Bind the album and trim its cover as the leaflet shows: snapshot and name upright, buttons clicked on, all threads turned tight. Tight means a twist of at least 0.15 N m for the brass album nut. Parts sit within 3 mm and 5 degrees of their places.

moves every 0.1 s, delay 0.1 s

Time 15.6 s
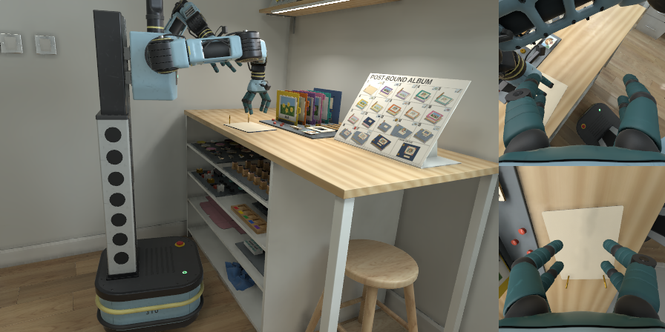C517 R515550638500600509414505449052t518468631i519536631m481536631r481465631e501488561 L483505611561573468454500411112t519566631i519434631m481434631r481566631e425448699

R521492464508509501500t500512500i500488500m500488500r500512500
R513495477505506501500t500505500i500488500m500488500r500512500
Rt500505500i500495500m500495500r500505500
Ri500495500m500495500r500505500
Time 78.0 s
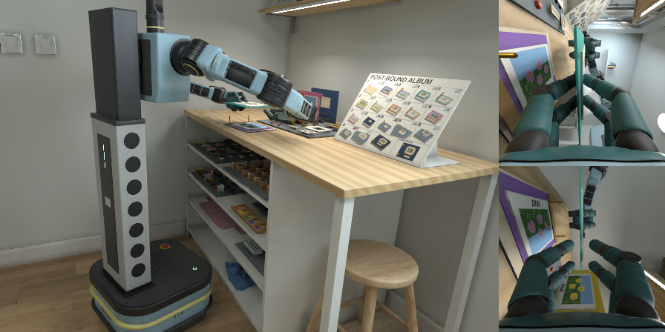C517 R526546636438500579501400501020t518482631i519518631m481518631r481482631e523521530 L498546663557504418502400496000t519506630i519492631m481493631r481507630e393522698

R486499515
Re502499506
R494499505 Lt500476484
hold
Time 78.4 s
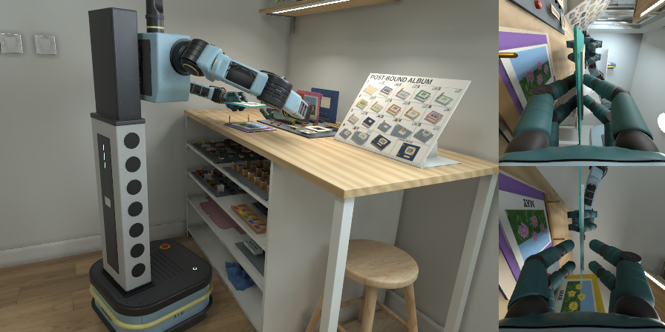C517 R523546640438500579501400501020t518482631i519518631m481518631r481482631e524521532 L498547663557504418502400496000t519506630i519492631m481493631r481507630e393522698

hold
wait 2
Rt500505500i500495500m500496500r500505500
hold
Rt500506500i500495500m500496500r500505500
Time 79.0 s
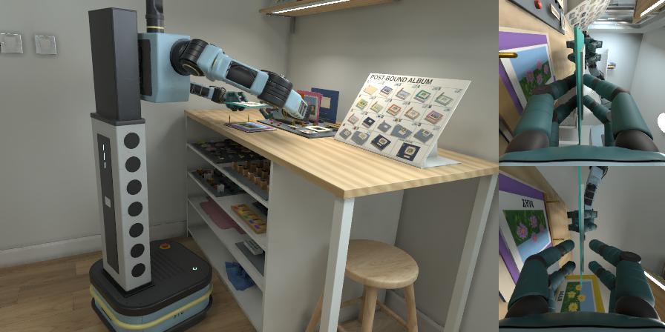C517 R523546640438501579501400501015t518484631i519516631m481516631r481484631e524521532 L498546663557504418502400496000t519506630i519492631m481493631r481507630e393522698

Rt500506500i500495500m500496500r500505500
Rt500506500i500495500m500496500r500505500
Rt500506500i500495500m500496500r500505500
Rt500505500i500495500m500496500r500505500
